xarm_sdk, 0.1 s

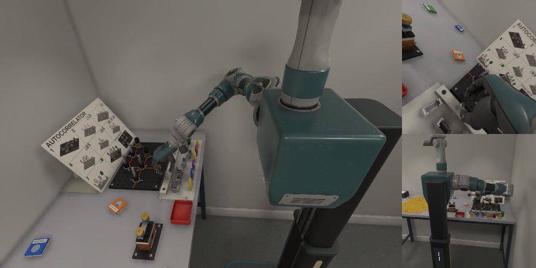R 447 -230 72, 0 0 -100, 97 26 0, 26, tips 15 27 124, 24 67 125, 7 67 125, -10 40 66, -21 39 59. Base. Camera 207 386 698, 10 -81 -57, -99 -9 -5
arm.set_servo_cartesian([446.8, -230.2, 72.2, 179.7, 0.0, 104.8])
arm.set_gripper_position(228)
arm.move_thumb(15.5, 26.7, 123.9)
arm.move_index(23.8, 67.4, 125.0)
arm.move_middle(6.6, 67.4, 125.0)
arm.move_ring(-9.8, 39.9, 66.0)
arm.move_little(-21.1, 39.3, 59.1)
base.move(0.0, 0.0, 0.0)

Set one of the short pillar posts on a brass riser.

arm.set_servo_cartesian([446.7, -229.8, 68.4, 179.8, 0.2, 104.8])
arm.move_thumb(15.2, 26.1, 123.9)
arm.move_index(23.6, 67.9, 124.9)
arm.move_middle(6.6, 67.7, 124.5)
arm.move_ring(-9.9, 39.8, 66.0)
arm.move_little(-20.8, 39.4, 59.2)
base.move(-0.1, 0.1, 0.0)
